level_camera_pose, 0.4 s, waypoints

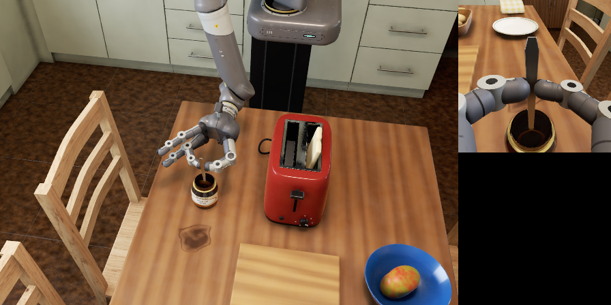R -69 926 835, -34 21 -92, -94 0 35, 3, tips 0 -17 158, 30 108 170, 0 10 160, -30 107 170. Camera 1849, 0 72 69, 100 0 0
R483731459466521408406500535003t500500500i500500500m500500500r500500500

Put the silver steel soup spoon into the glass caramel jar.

R482738458466526410406500535000t500503499m500496497r500501500
